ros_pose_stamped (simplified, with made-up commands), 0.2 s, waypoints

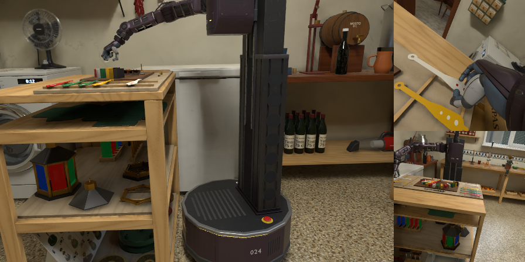R 558 -507 904, 3 17 -99, 99 -14 1, 13, tips 14 21 91, 15 55 92, 5 37 58, -8 34 51, -18 33 47. Base. Camera 419 1175 944, -19 -94 -27, -98 20 -2
pose: {position: {x: 0.5584, y: -0.5071, z: 0.9037}, orientation: {x: -0.751, y: -0.655, z: -0.066, w: 0.054}}
gripper: {position: 0.0126}
thumb: {thumb_x: 0.0138, thumb_y: 0.0206, thumb_z: 0.0908}
index: {index_x: 0.0145, index_y: 0.0547, index_z: 0.0915}
middle: {middle_x: 0.0054, middle_y: 0.0370, middle_z: 0.0582}
ring: {ring_x: -0.0084, ring_y: 0.0345, ring_z: 0.0514}
little: {little_x: -0.0177, little_y: 0.0334, little_z: 0.0469}
base: {forward: 0.0000, left: 0.0000, turn_left: 0.000}

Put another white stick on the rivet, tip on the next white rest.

pose: {position: {x: 0.5511, y: -0.4597, z: 0.9188}, orientation: {x: -0.682, y: -0.727, z: -0.060, w: 0.060}}
gripper: {position: 0.0098}
thumb: {thumb_x: 0.0135, thumb_y: 0.0216, thumb_z: 0.0900}
index: {index_x: 0.0148, index_y: 0.0521, index_z: 0.0904}
middle: {middle_x: 0.0054, middle_y: 0.0370, middle_z: 0.0585}
ring: {ring_x: -0.0085, ring_y: 0.0341, ring_z: 0.0519}
little: {little_x: -0.0173, little_y: 0.0334, little_z: 0.0469}
base: {forward: -0.0001, left: 0.0000, turn_left: 0.000}
